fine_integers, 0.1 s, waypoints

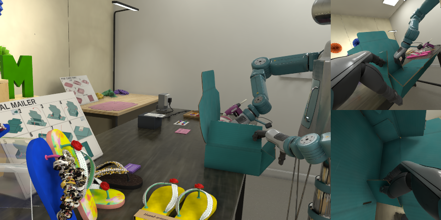R 438 -19 958, 41 -29 -86, 59 81 1, 0, tips 14 39 123, 21 50 126, 7 50 123. L 264 229 1016, 23 -67 -71, -74 36 -57, 96, tips 15 12 123, 21 -106 124, 4 -107 126. Base. Camera 294 1310 1337, 32 -93 -19, -94 -33 4
43845,-1930,95844,8160,25000,-2061,0,1444,3863,12317,2149,5030,12564,665,4960,12290,26380,22901,101600,12846,-24997,11453,9600,1514,1202,12304,2062,-10646,12391,434,-10677,12560,0,0,0

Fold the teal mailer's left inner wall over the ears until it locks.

43920,-2382,94504,8122,25154,-2149,0,1997,7191,10541,1783,2444,11203,520,4119,11891,25977,20181,101904,12255,-24707,11514,9600,1520,1226,12330,2215,-10717,12370,415,-10605,12514,27,-2,-1
